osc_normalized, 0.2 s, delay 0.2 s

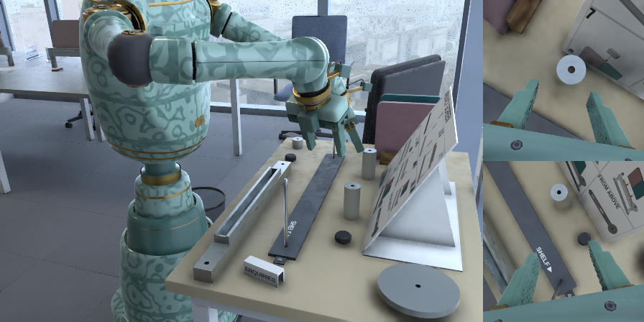R 568 -254 222, 12 39 -91, 95 -30 -1, 58. L 584 96 105, 39 15 -91, 32 -95 -1, 58. Base. Camera 743 -1126 559, -35 85 -38, 93 37 -4

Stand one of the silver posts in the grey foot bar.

[0.000, 0.000, 0.000, 0.000, 0.000, 0.000, -0.06, 0.065, 0.013, -0.076, 0.000, 0.002, -0.006, -0.06, 0.000, 0.000, 0.000]
